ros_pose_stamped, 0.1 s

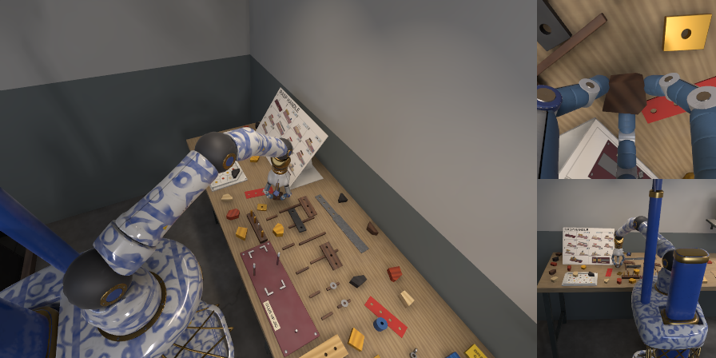R 604 260 42, 0 1 -100, -44 90 0, 34, tips 0 -26 146, 22 13 146, -20 12 146. Base. Camera 260 -296 842, 32 60 -74, 90 -43 4
pose: {position: {x: 0.6035, y: 0.2595, z: 0.0424}, orientation: {x: -0.227, y: 0.974, z: 0.002, w: 0.003}}
gripper: {position: 0.0341}
thumb: {thumb_x: 0.0000, thumb_y: -0.0258, thumb_z: 0.1464}
index: {index_x: 0.0219, index_y: 0.0130, index_z: 0.1464}
middle: {middle_x: -0.0204, middle_y: 0.0123, middle_z: 0.1464}
base: {forward: 0.0000, left: 0.0000, turn_left: 0.000}

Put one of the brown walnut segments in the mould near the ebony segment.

pose: {position: {x: 0.5852, y: 0.2861, z: 0.0581}, orientation: {x: -0.068, y: 0.998, z: 0.002, w: 0.003}}
gripper: {position: 0.0184}
thumb: {thumb_x: 0.0000, thumb_y: -0.0112, thumb_z: 0.1407}
index: {index_x: 0.0045, index_y: 0.0022, index_z: 0.1378}
middle: {middle_x: -0.0034, middle_y: 0.0016, middle_z: 0.1381}
